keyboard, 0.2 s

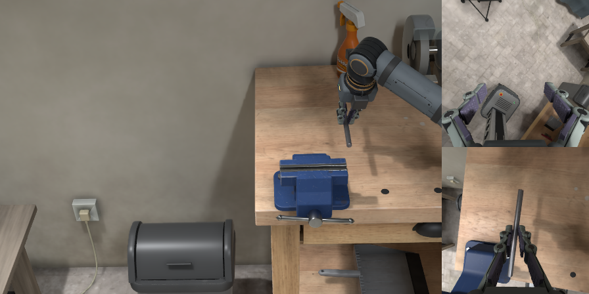R 234 940 1286, -10 92 37, 100 8 5, 11. L 192 864 154, -35 94 2, -61 -24 76, 106. Camera 1061, -4 62 79, 100 7 0

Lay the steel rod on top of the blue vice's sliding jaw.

R> a11 r11 s8 q8 x11
